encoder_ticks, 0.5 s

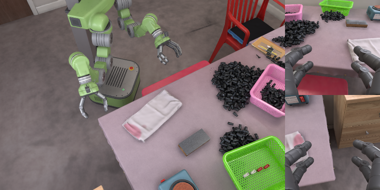R joints 83 21 74 65 140 153 -165, 238 -705 166, 45 -60 -67, -80 -60 0, 79, tips 18 -48 147, 18 47 147, -18 48 147, -18 -48 147. L joints -48 10 84 48 144 94 -113, 532 -251 158, 69 -57 -44, -64 -77 0, 79, tips 18 48 146, 18 -48 147, -18 -48 147, -18 48 147. Torso joints 319. Camera 583 -1133 1087, -14 53 -84, 97 26 0
2990,2287,2895,2790,3639,3785,174,79,18,-48,147,18,47,147,-18,48,147,-18,-48,147,1507,2167,3005,2594,3692,3116,761,79,18,48,146,18,-48,147,-18,-48,147,-18,48,147,319

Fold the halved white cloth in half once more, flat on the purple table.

done
